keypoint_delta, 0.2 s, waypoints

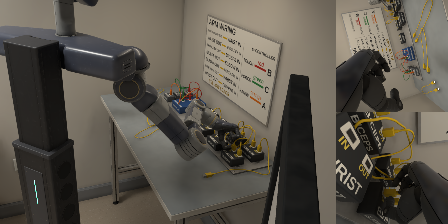R 312 781 1294, 34 75 -57, 92 -15 36, 10, tips 16 29 106, 17 65 107, 7 43 70, -10 40 62, -21 40 56. L -332 584 1620, 39 53 75, -89 1 46, 24, tips 17 -20 106, 17 -74 107, 6 -44 74, -10 -40 66, -21 -39 60. Base. Camera 1637, 1 43 90, 100 -3 0

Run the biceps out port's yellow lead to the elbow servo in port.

R495479503488503495513499505t500492500i499510500m500501504r500500505l500500502 L500500500496501502504501498t500500500i500500500m500500500r500500500l500500500 B500500500
